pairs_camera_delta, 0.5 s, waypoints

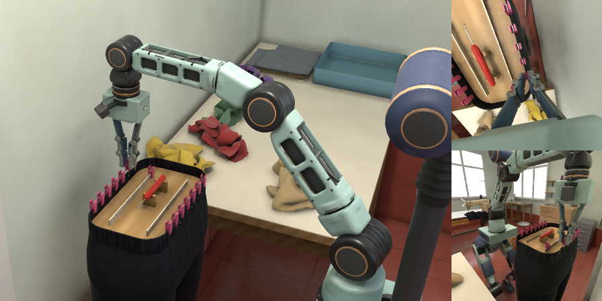R -240 21 1574, -6 85 52, -94 -22 26, 11. Base. Camera 1868, 6 -86 -51

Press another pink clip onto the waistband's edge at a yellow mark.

position x=-1 y=+20 z=+12 rotation rx=-0.5 ry=-0.1 rz=+0.1 grip=-11 | base forward=+0 left=+0 turn_left=+0.0
